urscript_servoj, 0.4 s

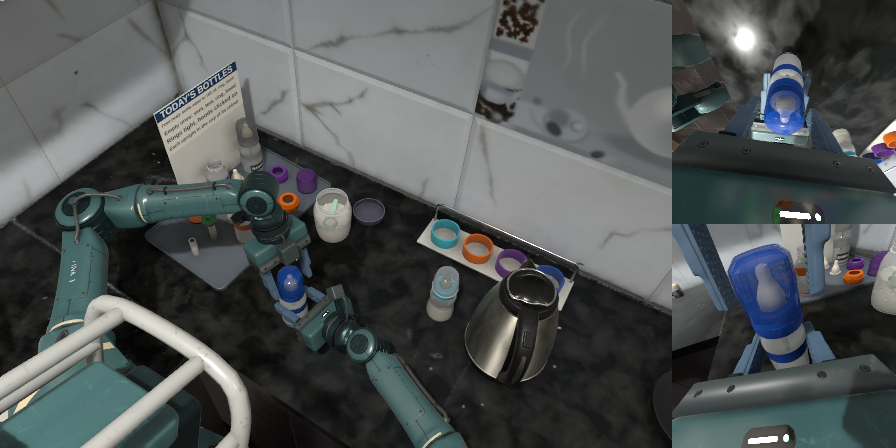R joints 67 7 -89 80 126 -19 119, 435 233 69, -1 96 -26, 100 1 0, 52. L joints 95 60 -86 107 106 -87 -48, 434 228 138, -2 -27 -96, 99 -10 1, 66. Torso joints 359. Base. Camera 88 -248 998, 45 45 -77, 69 -72 -2
servoj([1.1632, 0.1281, -1.5513, 1.3994, 2.1953, -0.3292, 2.0690]) # right
rq_move(134) # right
servoj([1.6535, 1.0469, -1.5007, 1.8632, 1.8498, -1.5108, -0.8464]) # left
rq_move(101) # left
set_torso([0.359])
set_base([0.000, 0.000, 0.0000])

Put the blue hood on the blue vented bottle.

rq_move(83) # right
servoj([1.6528, 1.0465, -1.5016, 1.8627, 1.8491, -1.5110, -0.8467]) # left
set_base([0.000, 0.000, 0.0001])
